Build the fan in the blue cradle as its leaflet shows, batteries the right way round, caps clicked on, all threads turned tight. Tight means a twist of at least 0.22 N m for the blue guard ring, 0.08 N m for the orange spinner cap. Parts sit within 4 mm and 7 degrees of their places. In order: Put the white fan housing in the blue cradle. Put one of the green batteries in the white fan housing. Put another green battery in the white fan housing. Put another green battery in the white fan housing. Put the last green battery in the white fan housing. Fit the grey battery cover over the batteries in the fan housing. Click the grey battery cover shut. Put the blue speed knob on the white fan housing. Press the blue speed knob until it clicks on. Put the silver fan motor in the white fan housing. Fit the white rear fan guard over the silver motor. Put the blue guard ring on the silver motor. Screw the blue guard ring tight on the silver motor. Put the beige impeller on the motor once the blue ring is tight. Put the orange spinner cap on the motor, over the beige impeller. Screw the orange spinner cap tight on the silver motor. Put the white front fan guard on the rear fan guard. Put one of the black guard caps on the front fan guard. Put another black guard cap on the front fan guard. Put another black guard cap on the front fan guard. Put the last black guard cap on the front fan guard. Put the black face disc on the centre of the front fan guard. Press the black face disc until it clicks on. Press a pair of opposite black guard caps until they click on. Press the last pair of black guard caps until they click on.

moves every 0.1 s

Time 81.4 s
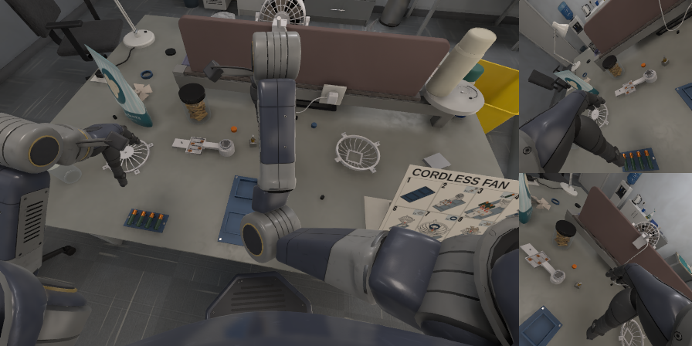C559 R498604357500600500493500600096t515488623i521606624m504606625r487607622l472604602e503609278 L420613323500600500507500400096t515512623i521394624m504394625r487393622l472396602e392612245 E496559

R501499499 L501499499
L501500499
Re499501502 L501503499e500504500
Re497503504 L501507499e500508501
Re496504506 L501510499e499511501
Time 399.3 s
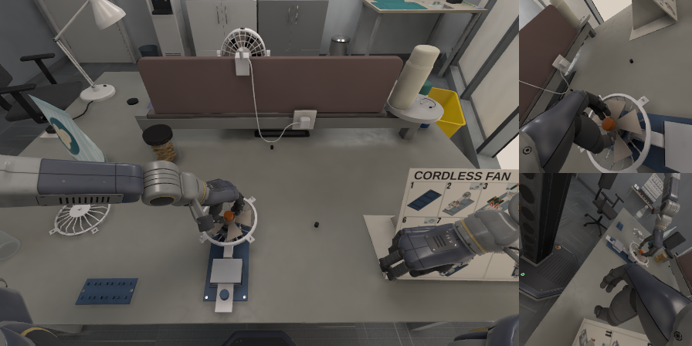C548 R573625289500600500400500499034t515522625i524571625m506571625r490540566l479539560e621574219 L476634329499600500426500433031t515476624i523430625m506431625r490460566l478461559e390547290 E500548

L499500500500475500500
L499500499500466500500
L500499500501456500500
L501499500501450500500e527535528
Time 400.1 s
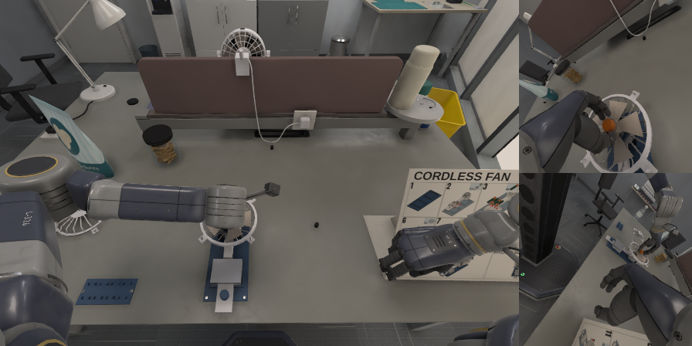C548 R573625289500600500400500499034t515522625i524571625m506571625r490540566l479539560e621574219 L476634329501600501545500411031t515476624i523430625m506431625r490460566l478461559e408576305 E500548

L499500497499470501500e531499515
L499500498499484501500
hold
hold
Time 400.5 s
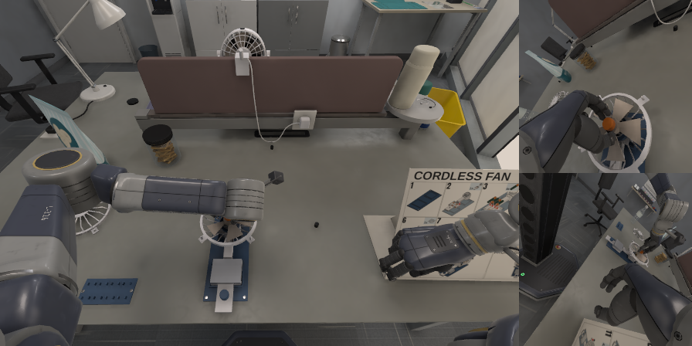C548 R573625289500600500400500499034t515522625i524571625m506571625r490540566l479539560e621574219 L476634329500600500563500422031t515476624i523430625m506431625r490460566l478461559e416575309 E500548

hold
Lt500497500i500504500m500504500
hold
Lt500497500i500504500
Lt500497500i500504500m500504500
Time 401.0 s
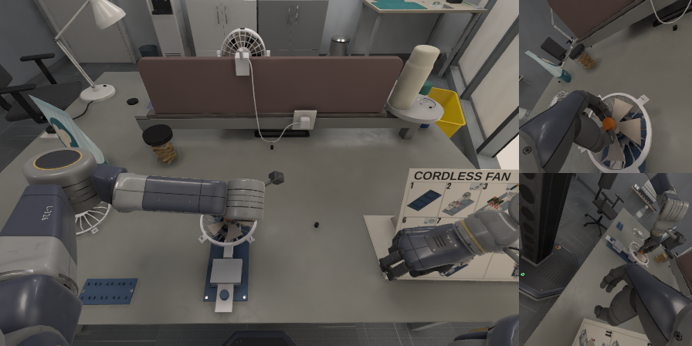C548 R573625289500600500400500499034t515522625i524571625m506571625r490540566l479539560e621574219 L476634329500600500562500422025t515474624i523433625m506434625r490460566l478461559e416575309 E500548

Li500504500m500504500
Lt500497500i500504500
Lt500501500i501500500m500499500
Lt500495499i500502499m500502499r500500499
Lt501488497i499505498m499505498r500500497l501500498
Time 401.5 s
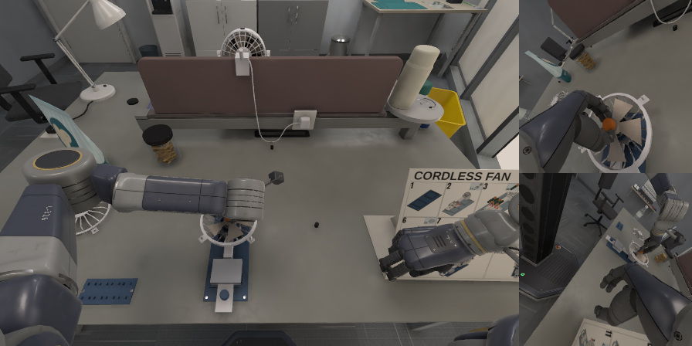C548 R573625289500600500400500499034t515522625i524571625m506571625r490540566l479539560e621574219 L476634329500600500562500422020t515471624i524436625m506436625r490460566l478461559e416575309 E500548

Lt501484496i498508498m499508497
Lr500500497l501499497
Lt501486496i499508498m500508497r500500497e500509498
Lt501486496i499509497r500500497l501500498e499519495
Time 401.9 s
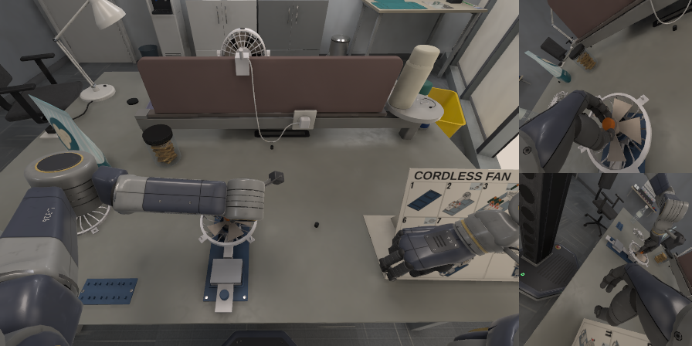C548 R573625289500600500400500499034t515522625i524571625m506571625r490540566l479539560e621574219 L476634329500600500562500422017t515470624i523437625m506437625r490460562l479460556e416577309 E500548

L499499499500503500500m500508497r500500497l500500498e496521493
L499499499500514500500i499508498r500500497l500500498e487511491
L499500499500527500500
L499500499501540500500r500499497l500499498e462481484
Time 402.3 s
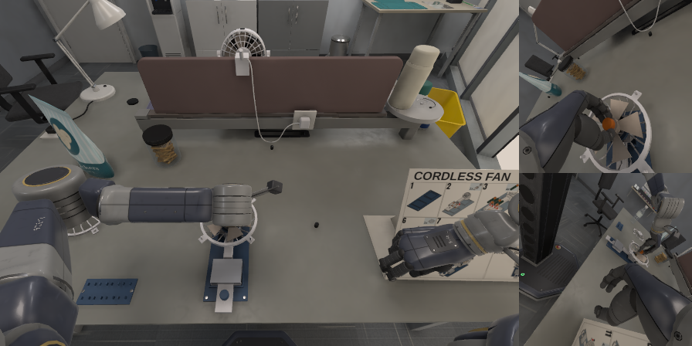C548 R573625288500600500400500499034t515522625i524571625m506571625r490540566l479539560e621574219 L476635329499600500537500407017t515470624i524438625m506438625r490460559l479460554e411582305 E500548

L498499499501548499500
L498499499500551499500e451474468
L499499499500551500500t500485496r499499499l500499499e457470468
L499499498500549500500
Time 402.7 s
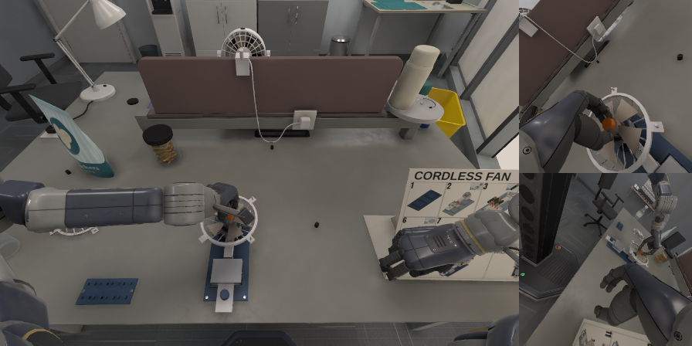C548 R573625289500600500400500499034t515522625i524571625m506571625r490540566l479539560e621574219 L476635329499600500463500407017t515470624i524438625m506438625r490459557l478459552e392570294 E500548

Re500501501 L499499498499546499500e480461480
L499499499500537499500t500485495r500499499l500499499
L499499500500528498500
L499499500500525499500
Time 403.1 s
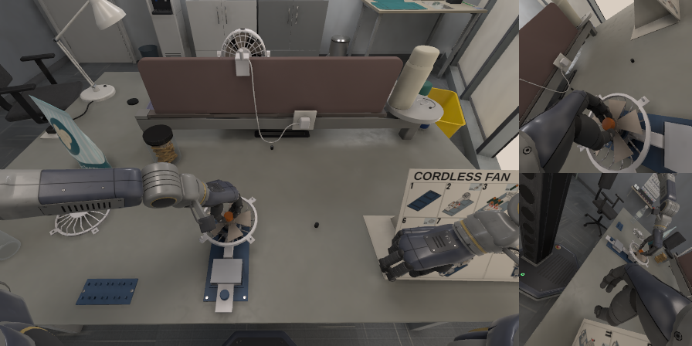C548 R573625289500600500400500499034t515522625i524571625m506571625r490540566l479539560e621574219 L476635329500600500422500438017t515470624i524438625m506438625r490458556l478458551e387555288 E500548

L499499501500524500500
L500499501500524500500e500505501
Re501496502 L500499500500526499500
L499499499500528499500
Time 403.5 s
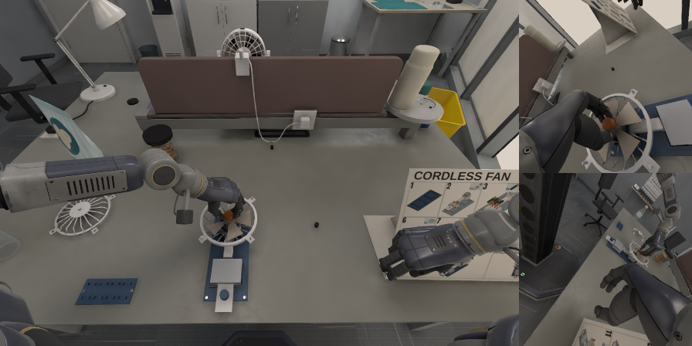C548 R573625289500600500400500499034t515522625i524571625m506571625r490540566l479539560e621573219 L476635329500600500404500471017t515469624i524438625m506438625r490458556l478458551e387556288 E500548

L499499499500529500500e503530505
L500499499500536500500
L500500499500546500500e521525521
L500500499501551500500
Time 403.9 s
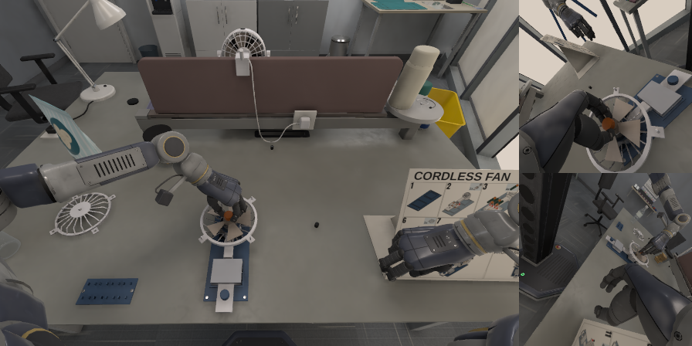C548 R573625289500600500400500499034t515522625i524571625m506571625r490540566l479539560e621573219 L476635329500600500405500530017t515469624i524438625m506438625r490458556l478458551e391569293 E500548

L500500499501552500500e537506532
L500500499500552500500
L500499500500553501500e545496530
L500499499501553501500
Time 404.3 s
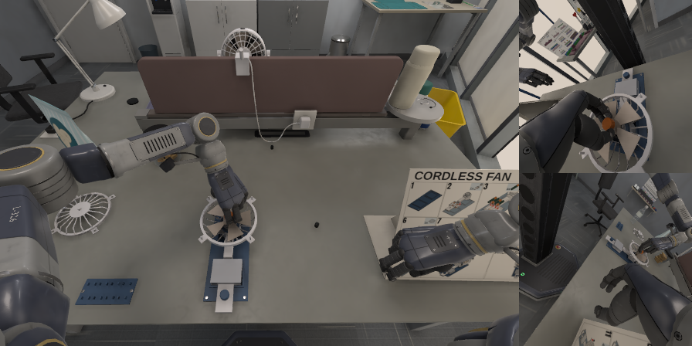C548 R573625288500600500400500499034t515522625i524571625m506571625r490540566l479539560e621573219 L476634329501600500454501589017t515469624i524438625m506438625r490458556l478458551e408571305 E500548

L500499499501552501500e547492523
L500499500501543501500
L500500500501532501500
L499500499501519501500
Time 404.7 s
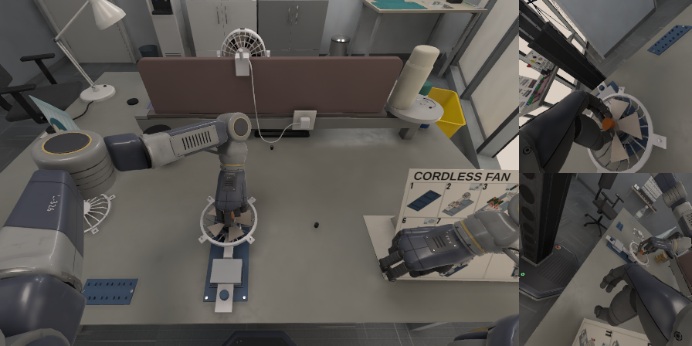C548 R573625288500600500400500499034t515522625i524571625m506571625r490540566l479539560e621573219 L476635329501600499510501600016t515469624i524438625m506438625r490458556l478458551e423569312 E500548

hold
hold
R477496501502502504500t500502500i500498500m500498500 L499500500500500500500t500488497i499507498m500506498r500499500
R455492504504504509500t500506499i499498500e499515505 Lt500495499i499503499m500503499
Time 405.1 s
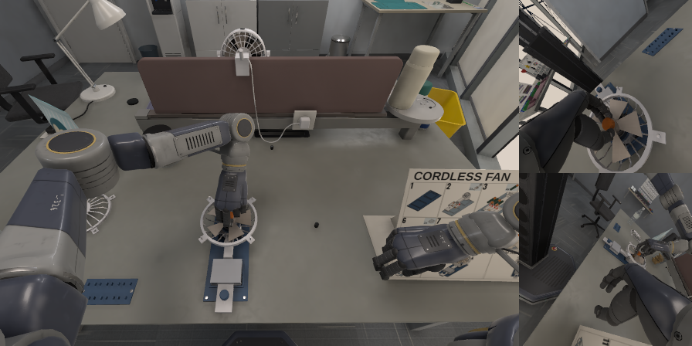C548 R566624289495600502400495501032t515523625i524570625m506570625r490540566l479539560e621575219 L476635329500600499513501599017t515469624i524438625m506438625r490457556l478458551e424569313 E500548

R447491508505505511500t500502500i500498500e500517509 L499499499t500501500i500499500m500499500r500501500
R449492512504506512500e500518515 L499499499t500501500i500498500m500498500r500501500e501496501
R452496519504506512500e500521524 Lt500502500i500497500m500497500
R454501526504505511500e500523533 Lt500503500i500496500m500496500
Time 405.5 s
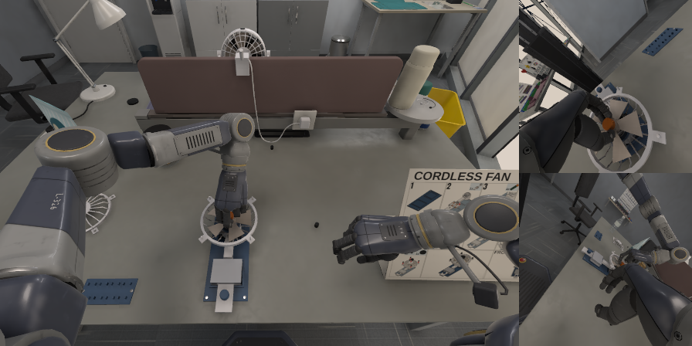C548 R544622297479597509403479509029t515525625i524569625m506569625r490540566l479539560e621582226 L476635329500600500513500599022t515472624i524435625m506435625r490458556l478458551e424568313 E500548

R454505527504505510500e498524536 Lt500505500i500494500m500495500r500500503l500502503
R456507524504504509500e495522535 Li500496500r500501503l500501503
R472505514 Lt500502500r500501507l500501503e499507499
R490502504501501502500 Ll501502504e498512498
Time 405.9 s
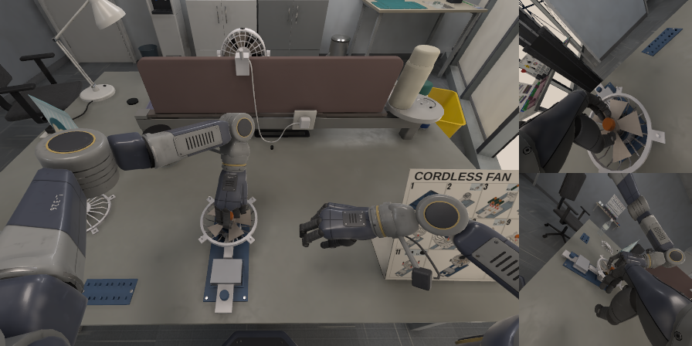C548 R530624305470595513406469512029t515525625i524569625m506569625r490540566l479539560e620590240 L476635329500600500513500599031t515476624i524431625m506431625r490459560l478459554e424569312 E500548

R498500500 Le499515498
R485504505501501503500 L499499498500492500500m501500500r500500502l501501503
R465509513502503505500 L499500499500480500500r500500502l501501502e488504496
R453512513502503506500 L499500500500467500500r500500502l500500502
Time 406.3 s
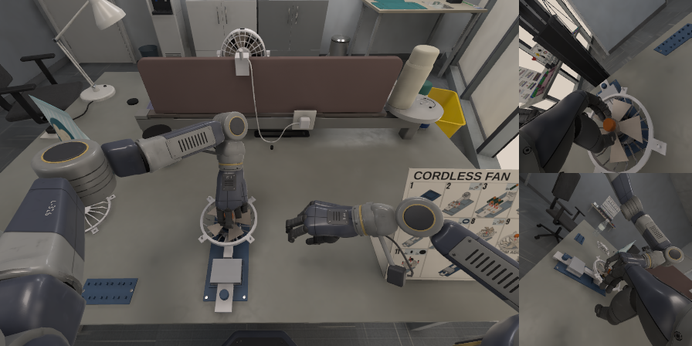C548 R520627309466593515408463514029t515525625i524569625m506569625r490540566l479539560e618594246 L476635329500600500492500600031t515476624i524431625m507431625r490459565l479461558e421573311 E500548

R452511506502503507500 L498500500500456500500l500500502e466507485
R458510490502503506500 L498500499500451500500
R466508471502502504500 L499499498500450500500
R473506458502502504500 L500498498501449499500
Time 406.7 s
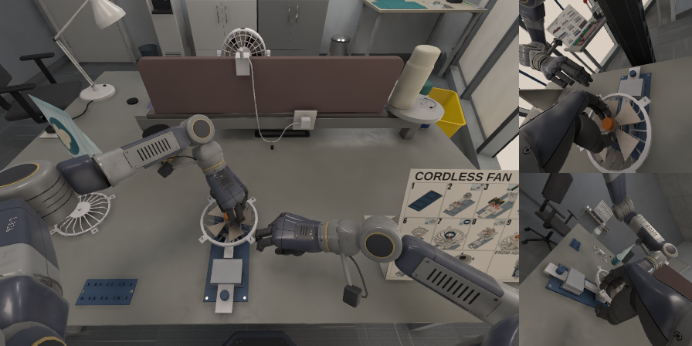C548 R504631304460590518411457516029t515525625i524569625m506569625r490540566l479539560e614601252 L476635329499600500434500575031t515476624i524431625m507431625r490459566l479461559e405577302 E500548

R477505452502502504500 L499499498501449499500
R476506457501501504500 L499499499500450499500e465504467
R472508469501501503500 L500500499500450500500
R469509487 L500500499500454500500e476488476
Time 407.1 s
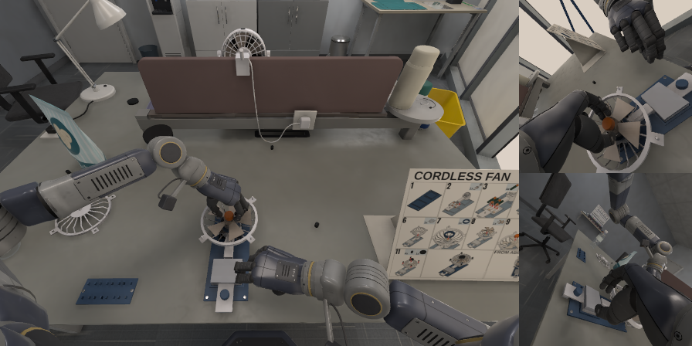C548 R491634287455587521415451518029t515525625i524569625m506569625r490540566l479539560e608611241 L476635329499600500400499500031t515476624i524430625m507431625r490459566l479461559e390579289 E500548

R468510504 L500499499500460499500
R469511513 L500500500500463500500e489476492
R473509513 L500500499500465500500
R479506511 L500499498500467500500
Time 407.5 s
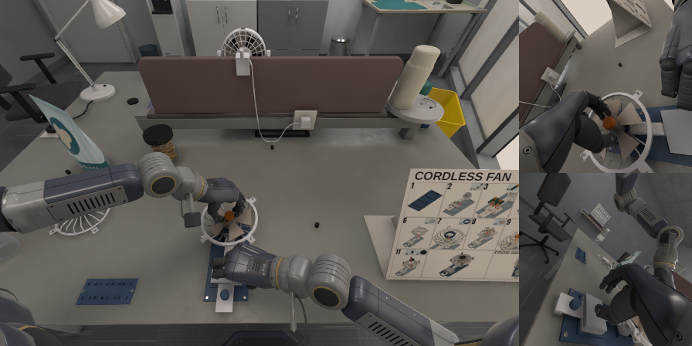C548 R479638292455587521414451518029t515525625i524569625m506569625r490540566l479539560e592625244 L476635329500600500415500448031t515476624i524430625m507431625r490459566l479461559e384570284 E500548

R482505510 L501499497500467500500
R485505508 L502500498500464500500
R488504506 L501500499500460500500
R492504504 L501499500501456500500
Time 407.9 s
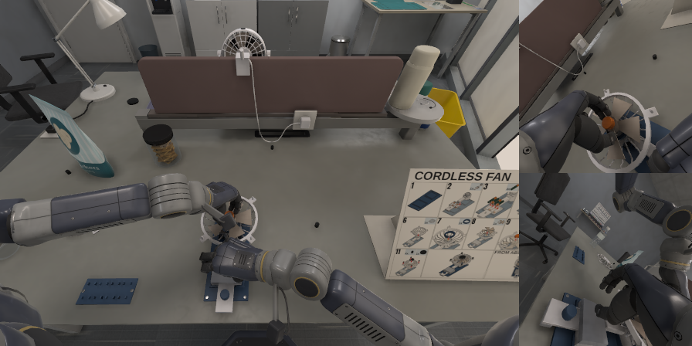C548 R472641295455587521414452517029t515525625i524569625m506569625r490540566l479539560e583630245 L476635329500600499455500411031t515476624i524430625m507431625r490459566l479461559e387576286 E500548

R497507501e497501498 L501499501501452501500e532529527
R501509500e503499498 L501500500500450501500
R502509499 L501500499500449501500
R500507499 L500500499500453501500e548521526
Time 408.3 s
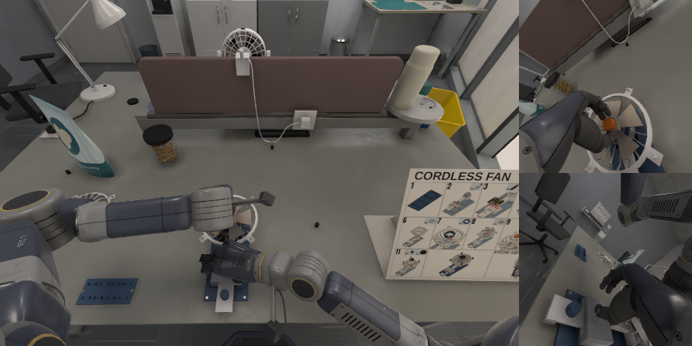C548 R472644295455587521414451517029t515525625i524569625m506569625r490540566l479539560e583630245 L477634329501600500519500402031t515476624i524430625m507431625r490459566l479461559e403588297 E500548

R500505499 L500500498499463501500e538506521
R500505499 L500501498499476501500e525495516
R500506499 L500500499500489501500
R500506499
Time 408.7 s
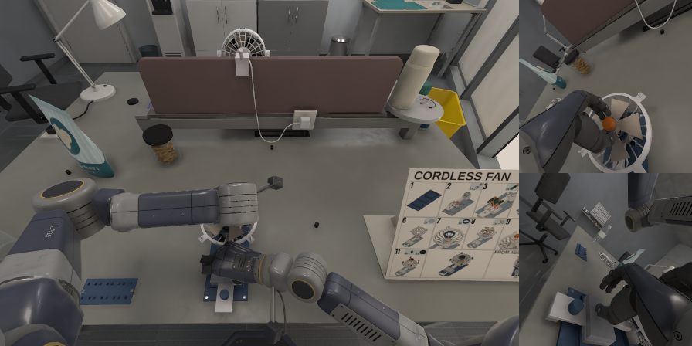C548 R472646296455587521415451517027t515527624i524569625m506569625r490540566l479539560e583630245 L476635329500600501554500416031t515476624i524430625m507431625r490459566l479461559e413589304 E500548

Rt500497500
hold
Rt500495501
Rt500494501
Rt500493501 Lt500496500i500505500m500505500
Rt501493502
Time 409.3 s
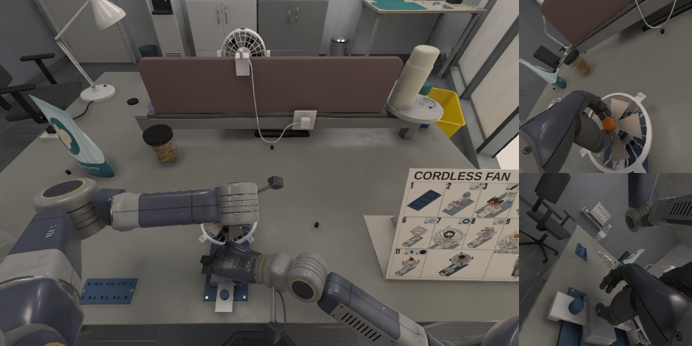C548 R472646296455587521414451518027t515527623i524569625m506569625r490540566l479539560e584630246 L476635329500600500554500416027t515474624i524433625m507433625r490459566l479461559e414589304 E500548

Rt501492502 Lt500496500i500505500m500505500
Rt501492502 Lt500496500i500505500m500505500
R499505499t501491502 Lt500496500
Lt501500500i500501500m500501500
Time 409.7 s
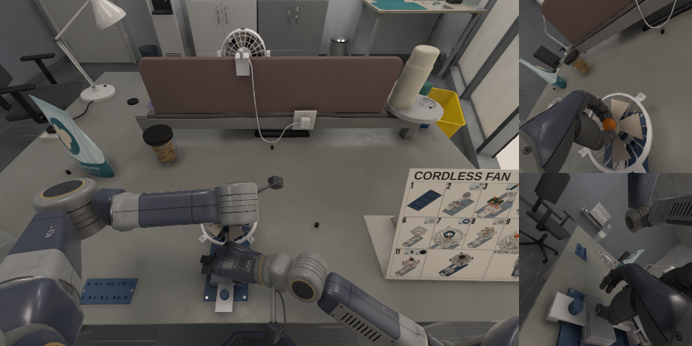C548 R472646296455587521415451518027t515527624i524569625m506569625r490540566l479539560e583630245 L476635329500600500554500416020t515472625i524437626m507437626r490459566l479461559e414589304 E500548

Rt501491501 Lt501494499i499503499m499502499l500500499
Rt501490501 Lt501487496i499506498m499505497r500500497l501500497
Lt501483494i498508497m499508496
Rt501489502 Lt501484495r500500497
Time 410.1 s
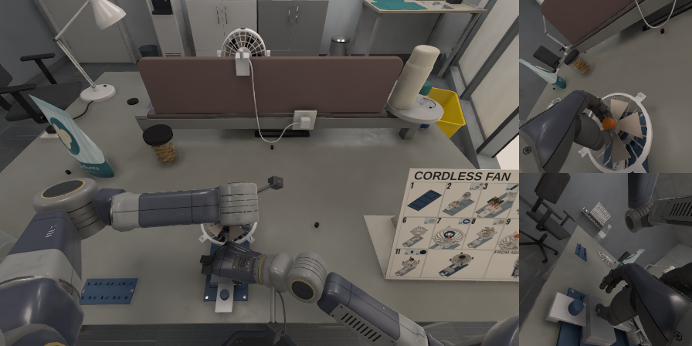C548 R472646296455587521415451518028t515526624i524569625m506569625r490540566l479539560e583630245 L476635329500600500554500416017t515469624i524438625m506437625r490459563l479461557e414589304 E500548

L500499499500505500500i498509497m500509497r500500497l501500498e495491501
Rt502489502 L500499499500516500500l500500498e484477500
Rt502488502 L499499500500529500500m500508498r500500497l500500498
L499499499499541500500r500500497l500500498
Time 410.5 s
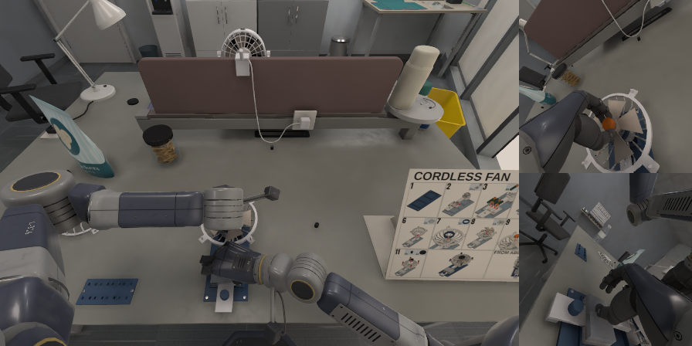C548 R472646295455587521415451518028t515526624i524569625m506569625r490540566l479539560e583630245 L476635329500600500533500406017t516470624i523438625m506438625r490459561l479461555e407582303 E500548

L499499499500548500500
Rt502487501 L499499499500551499500t500484495r500499497l500499498
L500499499500549499500e462472469
L500499498500545499500
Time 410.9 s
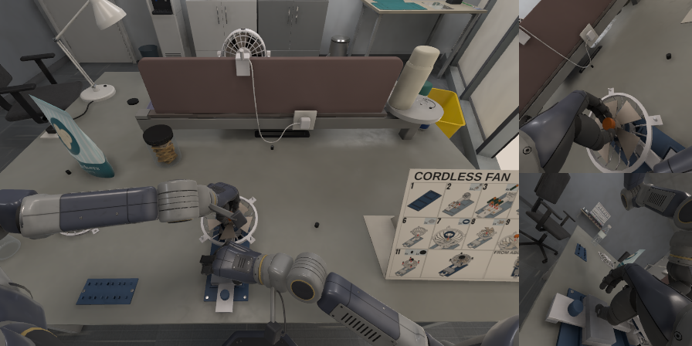C548 R472646296455587521415451518029t515525624i524569625m506569625r490540566l479539560e584630245 L476635329499600500454500411017t516470624i523438625m506438625r490459557l479460552e390573290 E500548

L500499498500541499500
L500499499500536499500t499484495r499499499l500499499
Rt502487502 L500499500500531499500
L500499500500528500500
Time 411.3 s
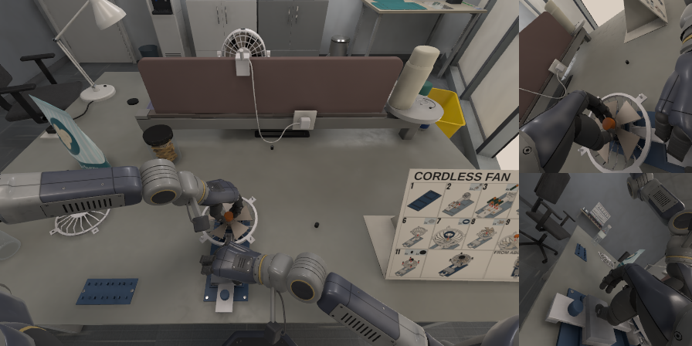C548 R472646296455587521415451518029t515525624i524569625m506569625r490540566l479539560e584630245 L476635329499600501416500446017t515470624i523438625m506438625r490458556l478459551e386559287 E500548

L500499500499528500500e501506501
Rt503486501 L500499500499530500500e500520502
L500499500500532499500
L500499499500534499500e508527508
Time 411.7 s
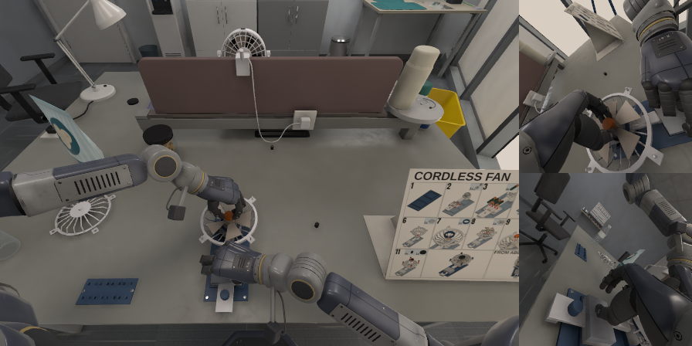C548 R472646296455586521415451518029t515525624i524569625m506569625r490540566l479539560e584630245 L476635329500600500401500488017t515470624i523438625m506438625r490458556l478459551e387566288 E500548

Rt503485502 L500499499500541500500
L500499499500548501500e526514526
L501500499500550501500
L501500500500551500500e539503532
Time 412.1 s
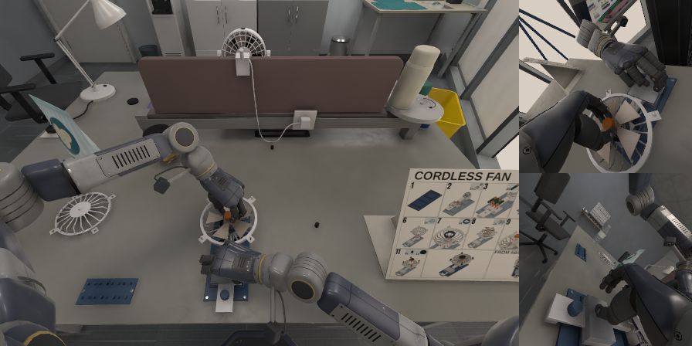C548 R472645296455586521415451517029t515525624i524569625m506569625r490540566l479539560e583630245 L476635329500600500412500547017t515470624i523438625m506438625r490458556l478459551e397573297 E500548

L500500499500551500500t499484495r500499499l500499500
L500499499501551501500e544494528
Rt502485501 L500499499501551501500
L500499500500548501500e543492520
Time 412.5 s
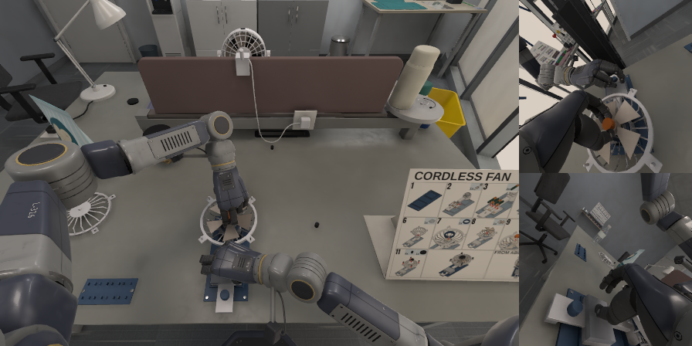C548 R471645296454586521415451518029t515525624i524569625m506569625r490540566l479539560e583630245 L476635329501600500479501598017t514470624i523438625m506438625r490457556l478458551e414572309 E500548

L500499500500539501500
L500499499501527501500
L500500499501514500500e511496504
hold
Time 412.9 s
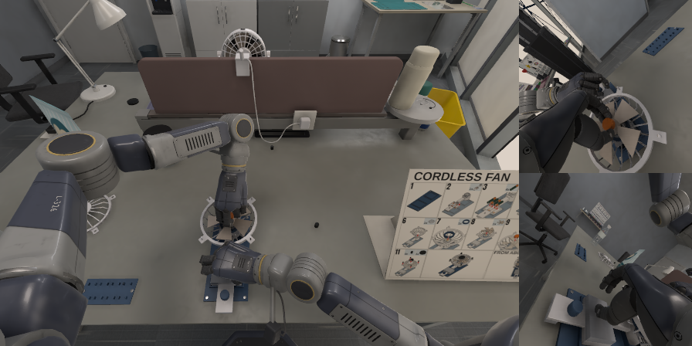C548 R471646296454586521415451517029t515525624i524569625m506569625r490540566l479539560e583630245 L476635329501600499513501599017t514470624i523438625m506438625r490457556l478458551e424570313 E500548

hold
Lt499485496i499508498
Lt499493498i500504499m500503499
Lt501500500i500499500m500499500
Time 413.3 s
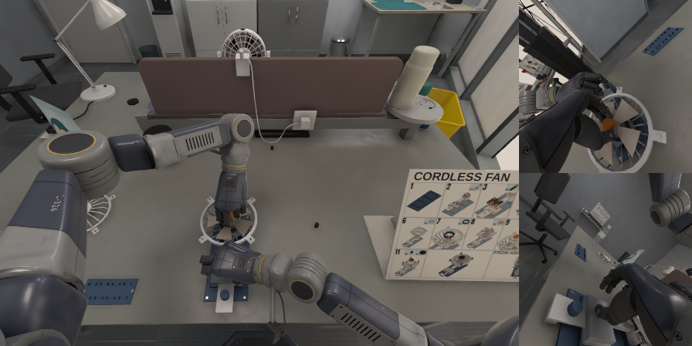C548 R471646296454586521415451517029t515525624i524569625m506569625r490540566l479539560e584630245 L476635329501600499512500599017t514470624i524438625m506438625r490457556l478458551e424569313 E500548

Lt500502500i500498500m500498500
Lt500503500i499497500m500497500
Lt500503500i500496500m500497500
Lt500504500i500495500m500494500r500502502l500501502
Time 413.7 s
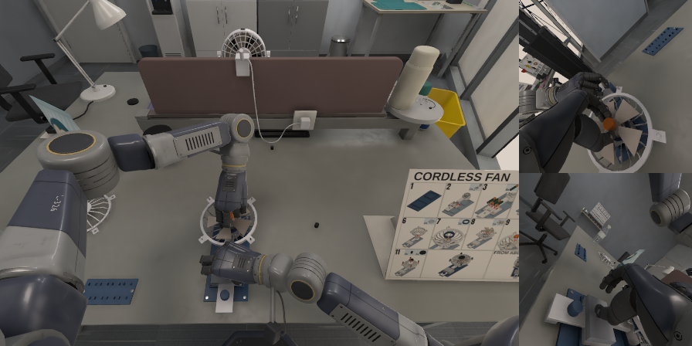C548 R471646295454586521415451517029t515525624i524569625m506569625r490540566l479539560e584630245 L476635329501600500512500599025t514474624i524434625m506434625r490457556l478458551e424569313 E500548

Lr500501504l500501503
Lr500503505l501502505
Li500499500m501499500r500501506l501501503
Lr500500504l501502504
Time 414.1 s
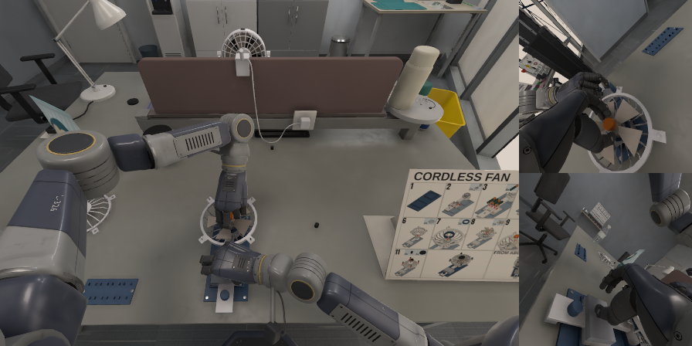C548 R471646296454586521415451517029t515525624i524569625m506569625r490540566l479539560e584630245 L476635329501600500512500599031t514476624i524431625m506430625r490460561l478460555e424569313 E500548

L500499499500494500500t501500500r500500504
L499499499500483500500r500500502l501501503
L499499500500471500500r500500502e478504492
L499499500500461500500
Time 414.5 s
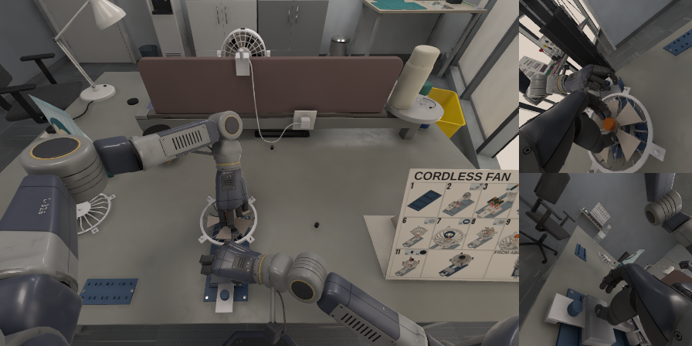C548 R471645295454586521415451517029t515525624i524569625m506569625r490540566l479539560e583630245 L476635330500600500480500598031t515476624i524431625m507430625r490460565l479461559e419570311 E500548

Rt502484501 L499500499500456500500r500500501e465506484
L500500499500455500500l500500501
L500499499500455500500e462504476
Rt502485501 L500499499500454499500e462502473
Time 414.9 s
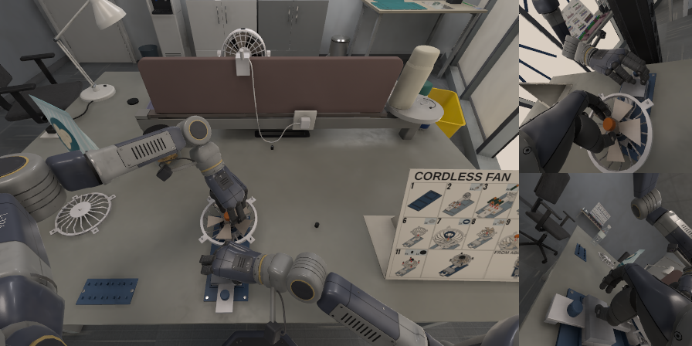C548 R472646296454586521415451518030t515524624i524569625m506569625r490540566l479539560e584630245 L476635329500600500423500564031t515476624i524431625m507430625r490460566l479461560e403573302 E500548

L499499499500454499500
L499500499500455499500e468494472
L500500499500461500500
L501499499500470500500
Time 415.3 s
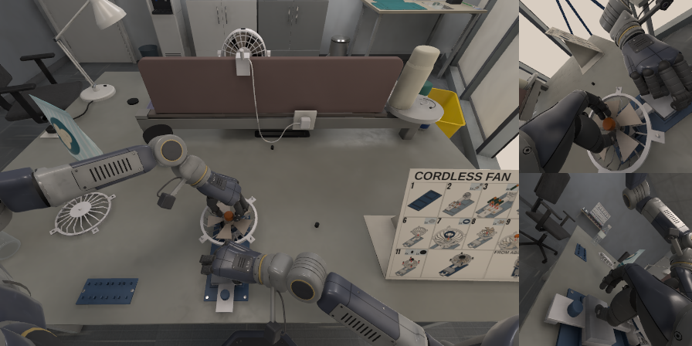C548 R472645296455586521415451517030t515524624i524569625m506569625r490540566l479539560e584630245 L476635329500600500400500506031t515476624i524431625m507430625r490460566l479461560e390570291 E500548

Rt502486501 L501499499500482499500
Rt502486502 L500500499500492500500
L500500499
hold
